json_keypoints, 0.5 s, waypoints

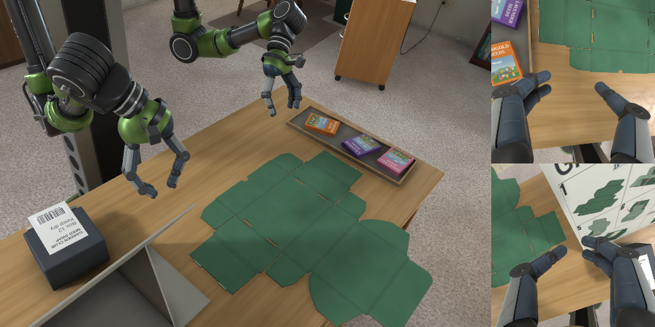R 598 -251 225, 40 -9 -91, -31 -95 -4, 21, tips 0 -18 142, 12 20 145, -12 20 145. L 511 225 128, 47 -14 -87, -7 -99 12, 66, tips 0 42 146, 12 -41 146, -12 -41 146. Base. Camera 1004 -537 746, -45 57 -68, 73 68 9
{"right": {"points": [549.4, -240.2, 334.1, 604.0, -231.7, 225.6, 591.1, -270.5, 223.8], "thumb": [0.0, -17.5, 142.4], "index": [11.5, 20.4, 144.7], "middle": [-11.5, 20.4, 144.7]}, "left": {"points": [455.3, 242.0, 232.9, 508.3, 182.7, 133.2, 514.2, 267.7, 122.8], "thumb": [0.0, 42.1, 145.6], "index": [11.5, -40.9, 146.3], "middle": [-11.5, -40.9, 146.3]}, "base": [0.0, 0.0, 0.000]}

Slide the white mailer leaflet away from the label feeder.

{"right": {"points": [669.2, -226.9, 417.2, 706.5, -247.2, 301.7, 662.7, -280.9, 306.7], "thumb": [0.0, -26.9, 145.6], "index": [11.5, 25.0, 146.2], "middle": [-11.5, 25.0, 146.3]}, "left": {"points": [454.8, 242.3, 232.7, 507.8, 182.8, 133.2, 513.8, 268.0, 122.7], "thumb": [0.0, 42.3, 145.6], "index": [11.5, -41.2, 146.0], "middle": [-11.5, -41.2, 146.0]}}
